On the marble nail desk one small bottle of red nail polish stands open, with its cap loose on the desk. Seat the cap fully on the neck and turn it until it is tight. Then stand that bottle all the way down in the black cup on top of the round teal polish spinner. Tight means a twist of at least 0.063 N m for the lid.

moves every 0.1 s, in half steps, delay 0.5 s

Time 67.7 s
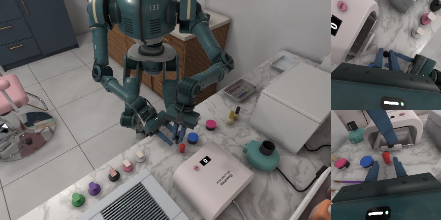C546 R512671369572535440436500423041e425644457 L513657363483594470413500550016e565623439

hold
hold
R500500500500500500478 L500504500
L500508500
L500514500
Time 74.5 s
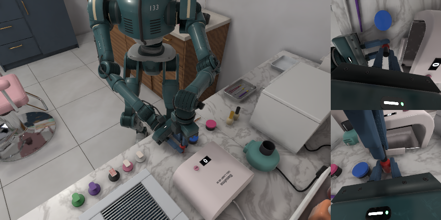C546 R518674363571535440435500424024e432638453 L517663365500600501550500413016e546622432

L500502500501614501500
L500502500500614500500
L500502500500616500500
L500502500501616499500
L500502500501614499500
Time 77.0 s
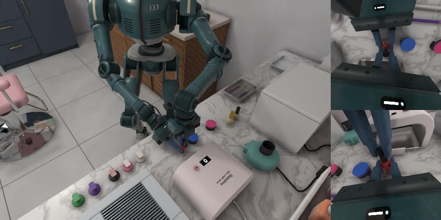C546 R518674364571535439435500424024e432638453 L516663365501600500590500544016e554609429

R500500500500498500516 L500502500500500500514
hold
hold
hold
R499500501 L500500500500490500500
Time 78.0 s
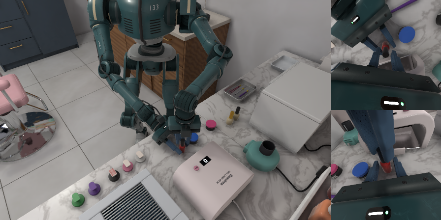C546 R518674364572535440436500423040e432637453 L516664365500600500600500509030e555608429

R420464540 L500500500499400499500e496512502
R412468538 L500498500499400499500
R409470535500500500500e407510531 L500500500500400500500
R409472532e407500528 L500500500500398500500
R409472532 L500500500500398500500
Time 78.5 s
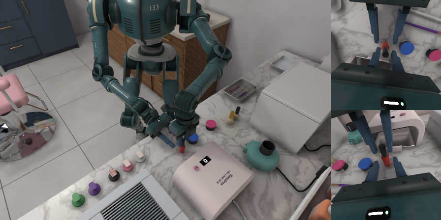C546 R508669371572535440436500423040e418646459 L516664365500600500562500578030e554609429

R409472532 L499500499499400499500
R409472532 L499500499499400499500
R407472531 L500500500499400499500
R412474529 L501500501499408501500
R426478526 L500502500493442507500
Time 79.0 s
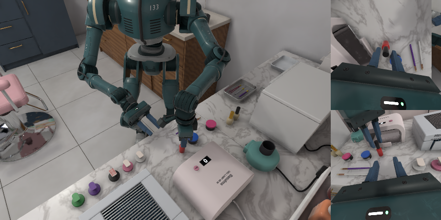C546 R487661379571535439435500424040e399650467 L517664365500600501486500599030e553611430

R442482520 L500504497486478509500
R461486512 L500504497476498513500
R476492508 L498504496472502518500
L500504497471500519500e555532538
L497502497472500518500
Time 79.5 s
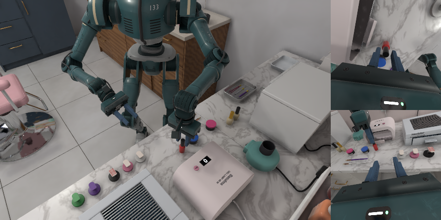C546 R463654388571535439435500424040e377645476 L516663365500600500417500555030e553613430

R500500500 L499502499478500515500
L499500499486502509500
hold
L500500500499500501500
hold
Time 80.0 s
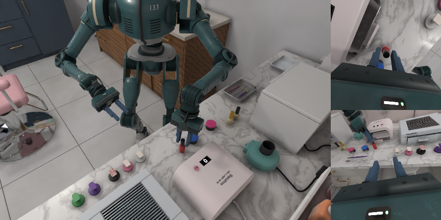C546 R456652390572535440436500424040e369641480 L516664364486596475414500552030e566620439

hold
L500500500500500500480
hold
hold
hold
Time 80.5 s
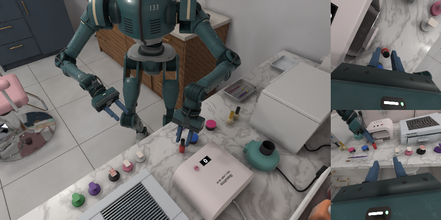C546 R456652390572535440436500423040e369641480 L516664364481593469415500552030e569622441

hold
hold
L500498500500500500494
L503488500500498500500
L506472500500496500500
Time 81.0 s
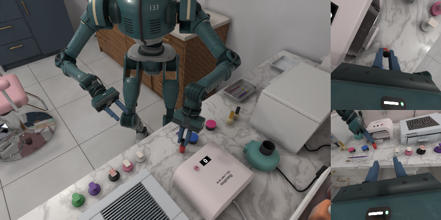C546 R456652390572535440436500423040e369641480 L516664364481593469415500552016e570622441

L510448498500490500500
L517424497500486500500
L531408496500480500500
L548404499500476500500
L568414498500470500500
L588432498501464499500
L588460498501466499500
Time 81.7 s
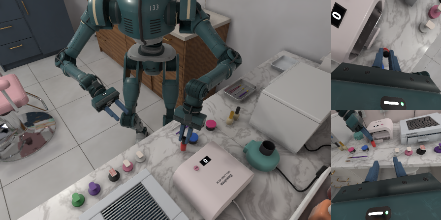C546 R456652390572535440436500423040e369641480 L517659364482593469413500549017e570620441

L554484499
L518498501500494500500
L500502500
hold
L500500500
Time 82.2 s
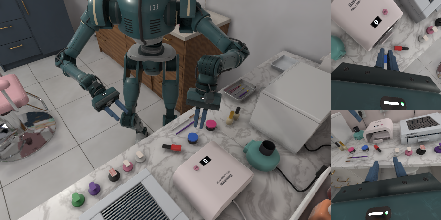C546 R456652390572535440436500423040e369641480 L532637363490593465404500527010e576610441

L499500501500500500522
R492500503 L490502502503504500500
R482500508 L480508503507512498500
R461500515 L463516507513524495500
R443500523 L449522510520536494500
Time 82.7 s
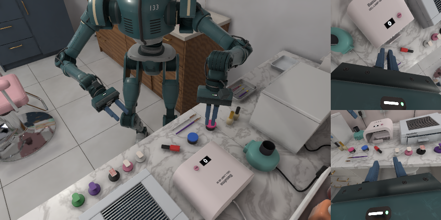C546 R456652390572535440436500423040e369641480 L539635363493593465402500518010e579609443

R424502527 L442526511525546491500
R416502530 L441526513528552485500
R410502533 L447524513528556482500
R410500533 L449522513525558480500
R412502535 L454522511524556478500
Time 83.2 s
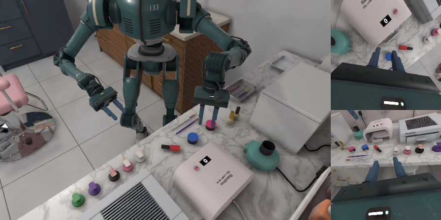C546 R450652392572535440436500424040e363638485 L533637364492596472405500530032e574609439

R413502533 L458520510522556474500
R423502529 L459518508519556471500
R440500523 L459518505515558470500
R459500517 L458520504512556470500
R475500509 L456520502511556469500
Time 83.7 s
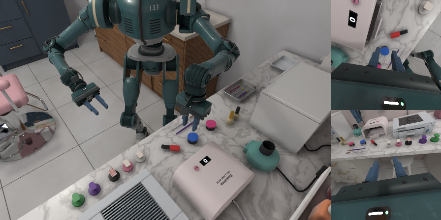C546 R428652401572535440435500424040e351627500 L519644367499600499430500571032e556605429

R487500505 L449522501506556467500
L445524500503556467500
L438536499499548472500
L435548499498538479500
L453558500498522487500
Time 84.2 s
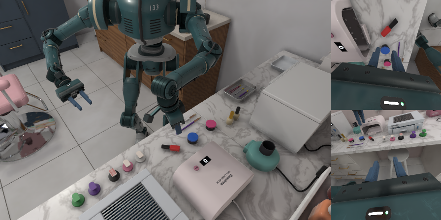C546 R413652407572535440436500423040e347623509 L509648369524597508469500595032e540602425

L482558499
L501548499
L504530498
L503514500
hold
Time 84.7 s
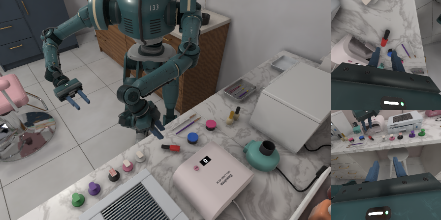C546 R411652407572535440436500423040e347623510 L493658369550586493515500599032e517605426

hold
L504506498
L510514498
L518528498499502501500
L523536497500502503500
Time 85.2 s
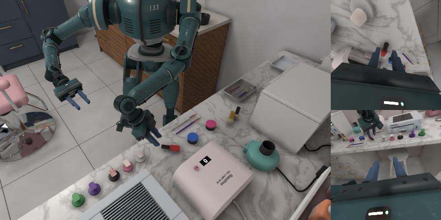C546 R411652407572535440436500423040e347623510 L493667369551586492516500599032e515608428

L523536497
L518528495
L513520498
L508514500
hold
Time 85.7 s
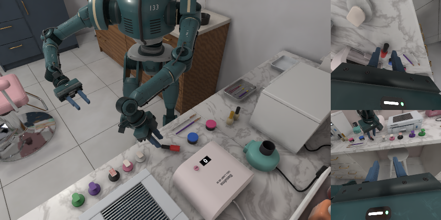C546 R411652407572535440436500423040e347623510 L495670369551586491517500599032e517609427

hold
hold
L500500500500500500478
hold
hold
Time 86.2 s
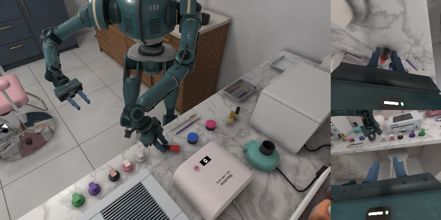C546 R411652407572535440436500423040e347623510 L499677368550586491517500599032e519613428

hold
hold
hold
L501494499
L503482500
L507462501500496503500
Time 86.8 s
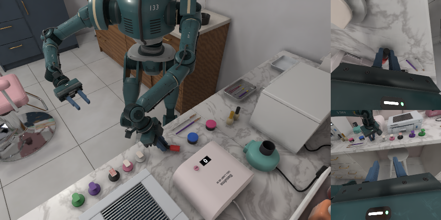C546 R411652407572535440436500423040e347623510 L499677368550586491517500599016e519613428

L511440503500490508500
L514422505500476517500e545474488
L514410508502458527500
L514410508501446534500
L517418505497442538500
L524430506492442537500e581472502
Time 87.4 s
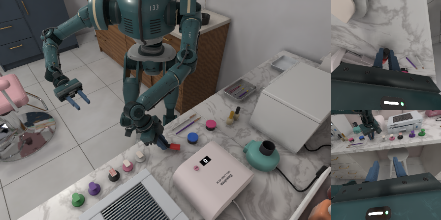C546 R411652407572535440436500423040e347623510 L500672368549587492515500599016e524609426

L531440505488442536500
L537450505484442534500
L542460502481442534500
L550468500478442532500
L554478499475442529500
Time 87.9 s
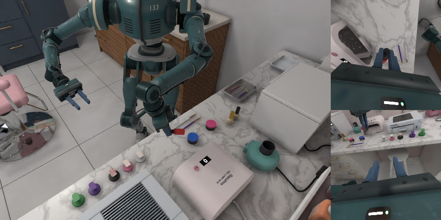C546 R411652407572535440436500423040e347623510 L503652370527596505480501598016e536603425

L557486499471442525500
L559490499469442521500
L562494498468442519500
L566496497465442516500
L569498497464442512500
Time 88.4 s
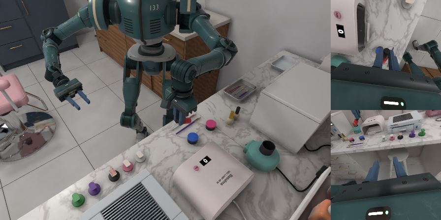C546 R411652407572535440436500423040e347623510 L515638370493599492429500571016e566604433

L571496498463442507500
L575496500462442502500
L579496501462442500500
L586496502463442495500
L592496505464442491500
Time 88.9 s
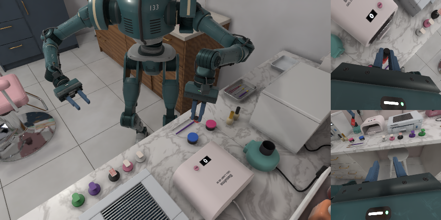C546 R411652407572535440436500423040e347623510 L531636370489590457403500525016e586609449

L601496507466442487500
L611494511466442484500
L605494512473454485500
L589498511484474490500
L565500507496490496500
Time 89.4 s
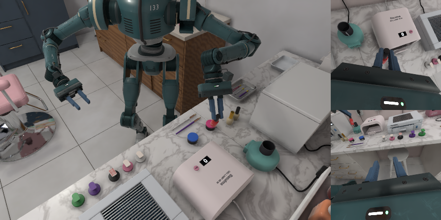C546 R412652408572535440436500423040e347623510 L550635370515572432402500479016e594610459

L541500506499496499500
L521498504
hold
hold
hold
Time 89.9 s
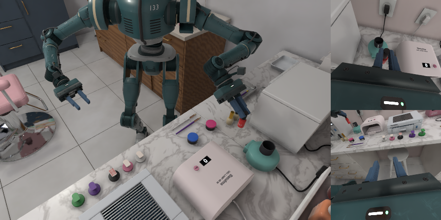C546 R411652407572535440436500423040e347623510 L575634372551551430419500441016e598610466

L504502493
L512502484
L525502468
L533500457
L537500450
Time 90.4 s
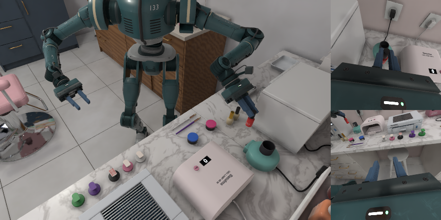C546 R411652407572535440436500423040e347623510 L581634373552550431420500440016e600608469

L537500450
L538502451
L537506452
L529524464
L518542476
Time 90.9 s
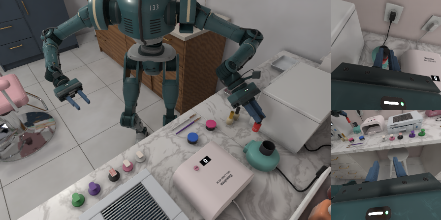C546 R411652407572535440436500423040e347623510 L588634365552550431420500439016e598609466

L508546488
L501540496e497502497
L499528501e501494499
L501516501e501494499
L501508501
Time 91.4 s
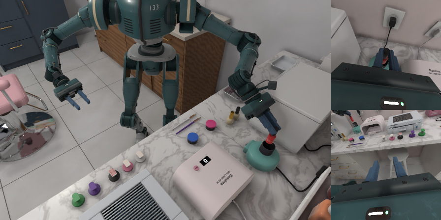C546 R411652407572535440436500423040e347623510 L596639354552550431420500439016e595612462

hold
hold
L500502500
L500506500
L500510500e501494499
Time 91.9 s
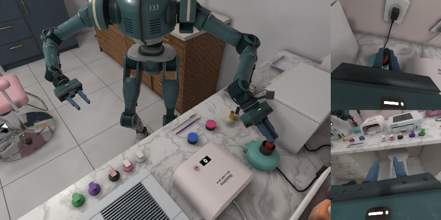C546 R411652407572535440436500423040e347623510 L596646354552550431420500439016e594612461

L500512500e501490496
L500510500e501492499
L499510501e500494497
L500512500e500494497
L500500500e500502500
hold
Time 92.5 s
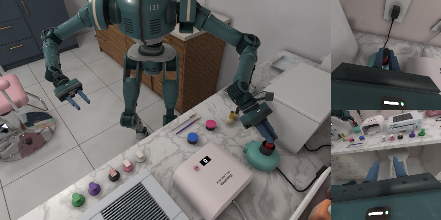C546 R411652407572535440436500423040e347623510 L596648354552550431420500440016e595611461

hold
hold
hold
hold
L500500500500500500519
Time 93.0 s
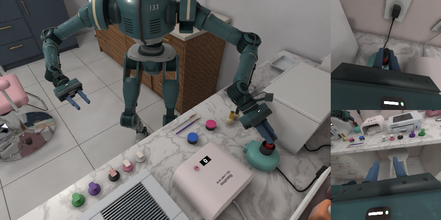C546 R412652407572535440436500423040e347623510 L596648354552550431420500439016e595611461

hold
hold
hold
L499500501
L494494506
L489486514
